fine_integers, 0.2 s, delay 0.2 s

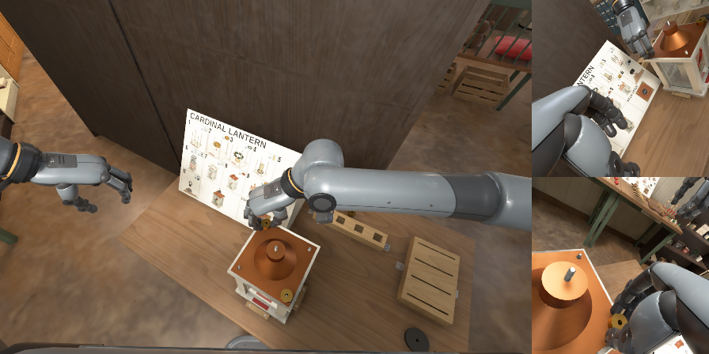R 391 5 1065, -1 -1 -100, -5 100 -1, 15, tips 17 30 123, 25 61 124, 6 62 124, -13 40 59. L 384 330 1168, 0 0 -100, -50 87 1, 45, tips 17 -16 123, 26 -77 125, 6 -77 125, -13 -40 66. Base. Head 1 53. Camera 123 2 1600, 61 1 -80, 2 -100 0
39086,534,106509,805,-31323,158,1549,1737,2971,12302,2480,6118,12420,560,6222,12442,-1326,4021,5914,38414,32977,116834,8101,-30320,-88,4456,1687,-1619,12341,2630,-7722,12479,560,-7726,12482,-1312,-4031,6642,0,0,0,165,9213

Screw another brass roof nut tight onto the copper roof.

39207,723,106394,-11841,-29037,49,80,1799,4250,11988,2379,5374,12159,560,5463,12151,-1331,4167,5678,38510,32959,116798,8100,-30316,-107,4451,1679,-1630,12341,2680,-7700,12479,560,-7710,12477,-1330,-4015,6624,2,-2,2,165,9214
